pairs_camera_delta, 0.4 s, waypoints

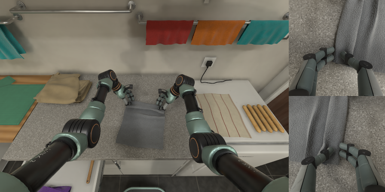R 95 59 812, -46 54 71, 0 -80 61, 13, tips 0 -16 145, 12 15 147, -12 13 147. L -86 33 834, 44 54 71, 0 80 -61, 14, tips 0 16 145, 12 -14 147, -12 -15 147. Base. Head 0 50. Camera 837, 0 -64 -77

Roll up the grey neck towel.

R: position x=+0 y=+4 z=-1 rotation rx=+1.8 ry=+0.2 rz=-0.2 grip=-13 thumb thumb_x=+0 thumb_y=+5 thumb_z=+0 index index_x=+0 index_y=-8 index_z=+0 middle middle_x=+0 middle_y=-10 middle_z=+0 | L: position x=+0 y=+4 z=-1 rotation rx=+1.8 ry=-0.2 rz=+0.2 grip=-14 thumb thumb_x=+0 thumb_y=-6 thumb_z=+1 index index_x=+0 index_y=+8 index_z=+0 middle middle_x=+0 middle_y=+8 middle_z=+0 | base forward=+0 left=+0 turn_left=+0.0
